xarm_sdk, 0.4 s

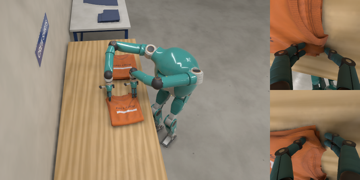R 516 -298 821, 10 11 -99, -60 -78 -15, 50, tips 0 -34 146, 12 33 146, -12 33 146. L 341 -176 822, 10 12 -99, -60 -79 -16, 52, tips 0 35 146, 12 -34 147, -12 -34 147. Base. Camera 1420 797 2375, -52 -46 -72, -68 73 3
right.set_servo_cartesian([515.7, -297.6, 821.2, -171.6, -0.6, -37.6])
right.set_gripper_position(338)
right.move_thumb(0.0, -33.9, 145.8)
right.move_index(11.5, 33.5, 146.4)
right.move_middle(-11.5, 33.2, 146.2)
left.set_servo_cartesian([341.4, -175.7, 822.3, -170.8, -0.4, -37.2])
left.set_gripper_position(347)
left.move_thumb(0.0, 34.7, 145.6)
left.move_index(11.5, -33.9, 146.9)
left.move_middle(-11.5, -33.9, 146.6)
base.move(0.0, 0.0, 0.0)

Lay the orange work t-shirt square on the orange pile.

right.set_servo_cartesian([516.2, -297.2, 819.2, -171.5, -0.4, -37.7])
right.set_gripper_position(321)
right.move_thumb(0.0, -31.1, 145.2)
right.move_index(11.5, 30.6, 146.3)
right.move_middle(-11.5, 31.2, 146.9)
left.set_servo_cartesian([342.3, -174.5, 819.3, -170.8, -0.3, -37.2])
left.set_gripper_position(325)
left.move_thumb(0.0, 31.1, 144.7)
left.move_index(11.5, -30.5, 146.3)
left.move_middle(-11.5, -31.4, 146.1)
base.move(0.0, -0.1, 0.0)
